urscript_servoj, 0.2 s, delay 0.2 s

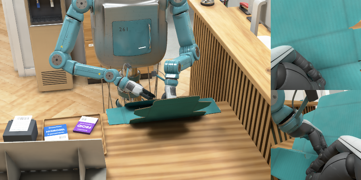R joints 25 31 -65 107 3 -21 84, 383 52 848, -3 79 -61, 96 19 20, 0, tips 15 40 125, 21 50 125, 4 48 124. L joints 21 14 -32 102 12 -72 62, 483 76 816, -5 -45 -89, -95 -26 18, 0, tips 14 -45 123, 21 -50 125, 4 -44 120. Torso joints 330. Base. Camera 2038 -296 1913, -84 14 -52, 17 99 -1
servoj([0.4321, 0.5337, -1.1324, 1.8635, 0.0477, -0.3668, 1.4716]) # right
rq_move(255) # right
set_thumb([0.015, 0.040, 0.125]) # right
set_index([0.021, 0.050, 0.125]) # right
set_middle([0.004, 0.048, 0.124]) # right
servoj([0.3736, 0.2521, -0.5650, 1.7738, 0.2130, -1.2653, 1.0744]) # left
rq_move(255) # left
set_thumb([0.014, -0.045, 0.123]) # left
set_index([0.021, -0.050, 0.125]) # left
set_middle([0.004, -0.044, 0.120]) # left
set_torso([0.330])
set_base([0.000, 0.000, 0.0000])

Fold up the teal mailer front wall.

servoj([0.1648, 0.4272, -0.9658, 1.9211, -0.0509, -0.3902, 1.5626]) # right
set_thumb([0.016, 0.044, 0.123]) # right
set_index([0.021, 0.048, 0.125]) # right
set_middle([0.004, 0.049, 0.125]) # right
servoj([0.3604, 0.2487, -0.5708, 1.7473, 0.2056, -1.2435, 1.0762]) # left
set_thumb([0.019, -0.071, 0.109]) # left
set_index([0.019, -0.030, 0.115]) # left
set_middle([0.005, -0.041, 0.120]) # left
set_base([0.000, 0.000, -0.0003])
